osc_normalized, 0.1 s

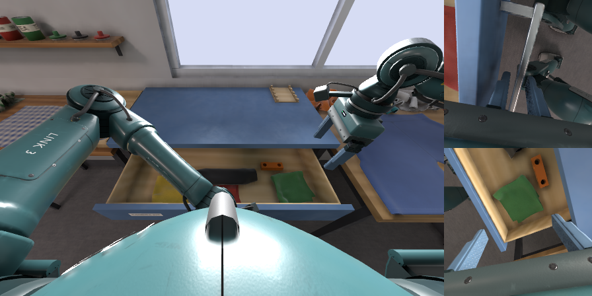R 366 -272 914, 1 9 -100, 98 -17 -1, 100. L 218 12 721, 5 0 -100, -100 1 -5, 25. Base. Head 0 49. Camera 107 0 1211, 66 0 -75, 0 -100 0

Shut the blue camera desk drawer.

[0.000, 0.000, 0.000, 0.000, 0.000, 0.000, -0.82, 0.000, 0.000, 0.000, 0.000, 0.000, 0.000, 1.00, 0.000, 0.000, 0.000, 0.000, 0.000]
